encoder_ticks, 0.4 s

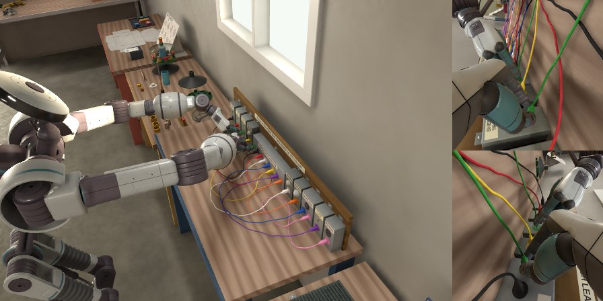R joints 115 6 -121 67 19 -10 26, 944 213 53, 79 5 -61, -4 100 3, 0, tips 22 45 152, 24 72 155, 9 56 79. L joints 81 49 -56 67 115 -44 -121, 942 360 53, 76 -7 -64, 7 100 -3, 0, tips 22 -44 153, 25 -72 155, 9 -55 80. Torso joints 461. Base. Camera 375 -1187 1194, 24 76 -61, 93 -35 -7
3362,2112,676,2806,2267,1937,2344,0,22,45,152,24,72,155,9,56,79,2968,2601,1411,2809,3361,1542,672,0,22,-44,153,25,-72,155,9,-55,80,461,0,0,2048

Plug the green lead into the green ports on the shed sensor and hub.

3356,2097,662,2760,2277,1969,2344,0,26,76,139,30,41,141,9,56,79,2979,2575,1410,2764,3366,1529,651,0,25,-75,140,30,-40,141,9,-56,79,462,0,0,2048
